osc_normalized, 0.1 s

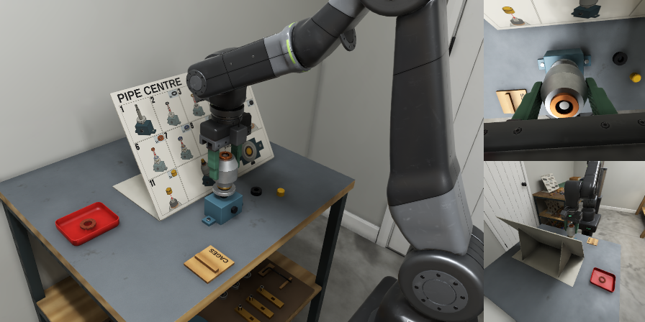R 529 5 127, 0 0 -100, 1 -100 0, 57. Base. Camera 12 556 598, 56 -65 -51, -74 -67 5

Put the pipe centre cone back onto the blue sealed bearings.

[-0.002, 0.005, -0.041, 0.000, 0.000, 0.000, 0.15, 0.000, 0.000, 0.000]
